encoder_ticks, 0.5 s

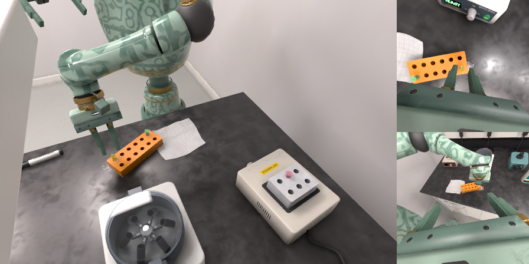R joints 72 41 -48 133 -122 83 -11, 377 -28 334, 25 75 -62, 95 -30 2, 110. L joints 87 23 -101 79 -143 99 81, 558 172 74, 21 26 -94, 77 -64 -1, 26. Torso joints 411. Camera 870 557 540, -67 -28 -69, -36 93 -2
2863,2511,1496,3560,662,2994,1920,110,3033,2309,898,2950,419,3170,2971,26,411

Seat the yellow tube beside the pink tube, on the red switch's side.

2863,2511,1496,3560,662,2995,1920,110,3001,2307,896,2939,401,3138,2993,26,411
